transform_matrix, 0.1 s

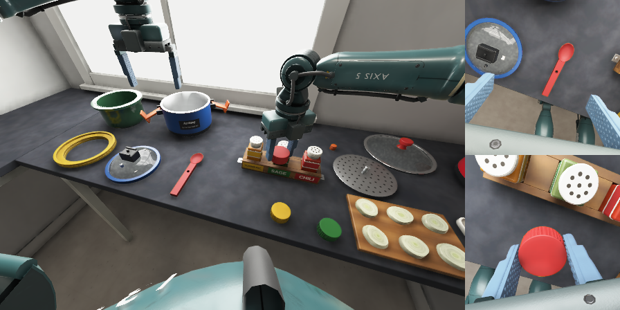R 470 -73 132, 0 1 -100, 39 -92 -1, 49. L 540 263 280, 0 0 -100, 0 -100 0, 110. Base. Camera 112 10 441, 73 9 -67, 12 -99 0
right matrix: 0.922 0.388 -0.004 0.470 0.388 -0.922 0.006 -0.073 -0.001 -0.007 -1.000 0.132; gripper: 0.049
left matrix: 1.000 0.001 0.005 0.540 0.001 -1.000 0.005 0.263 0.005 -0.005 -1.000 0.280; gripper: 0.110
base: 0.000 0.000 0.000

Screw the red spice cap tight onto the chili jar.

right matrix: 0.900 0.435 -0.003 0.495 0.435 -0.900 0.001 -0.122 -0.002 -0.003 -1.000 0.144; gripper: 0.040
